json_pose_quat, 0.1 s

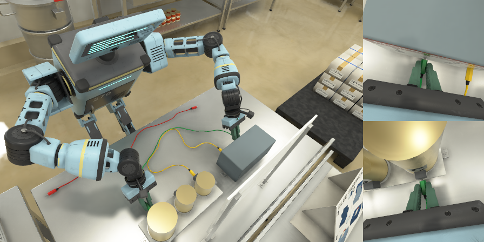R 660 -184 910, 45 0 -89, 0 -100 -1, 13. L 663 333 910, 46 0 -89, 1 -100 0, 13. Base. Camera 927 -357 1767, -44 48 -76, 66 75 9
{"right": {"position": [0.660, -0.184, 0.910], "rotation": [0.002, -0.973, 0.002, -0.231], "gripper": 0.013}, "left": {"position": [0.663, 0.333, 0.910], "rotation": [0.000, 0.971, 0.004, 0.239], "gripper": 0.013}, "base": [0.000, 0.000, 0.000]}

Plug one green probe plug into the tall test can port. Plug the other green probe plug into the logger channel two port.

{"right": {"position": [0.673, -0.185, 0.910], "rotation": [0.001, -0.972, 0.003, -0.236], "gripper": 0.000}, "left": {"position": [0.675, 0.333, 0.910], "rotation": [0.000, 0.970, 0.004, 0.243], "gripper": 0.000}}
